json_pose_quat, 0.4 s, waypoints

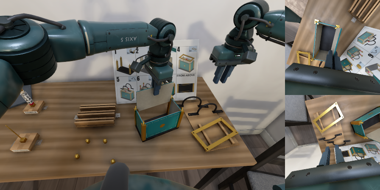R 463 -353 222, 0 -1 -100, 5 100 -1, 17. L 479 -119 184, 0 1 -100, 97 24 0, 4. Base. Head -9 43. Camera 111 -13 522, 72 -11 -69, -15 -99 0
{"right": {"position": [0.463, -0.353, 0.222], "rotation": [0.002, 0.024, 1.000, -0.004], "gripper": 0.017}, "left": {"position": [0.479, -0.119, 0.184], "rotation": [0.002, -0.616, -0.788, -0.004], "gripper": 0.004}, "base": [0.000, 0.000, 0.000], "head": [-0.154, 0.758]}

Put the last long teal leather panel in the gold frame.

{"left": {"position": [0.479, -0.119, 0.127], "rotation": [0.002, -0.616, -0.788, -0.003], "gripper": 0.000}, "head": [-0.155, 0.758]}
